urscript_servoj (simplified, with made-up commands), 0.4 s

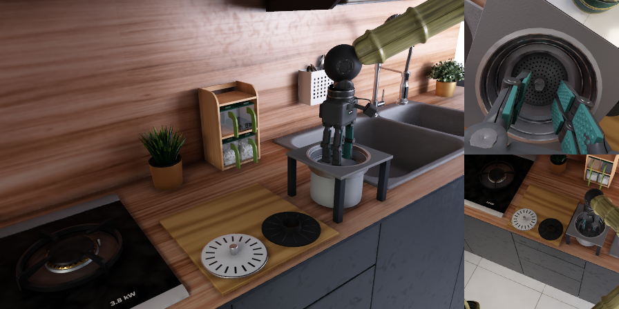R joints 138 41 28 100 -57 -63 35, 754 -350 131, 0 0 -100, 5 100 0, 42. Torso joints 638. Camera 370 449 507, 63 -67 -39, -74 -67 -6
servoj([2.4075, 0.7148, 0.4872, 1.7470, -0.9941, -1.0958, 0.6022])
rq_move(160)
set_torso([0.638])

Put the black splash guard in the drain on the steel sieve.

servoj([2.4312, 0.6325, 0.5572, 1.7452, -0.9282, -1.1372, 0.6674])
rq_move(92)
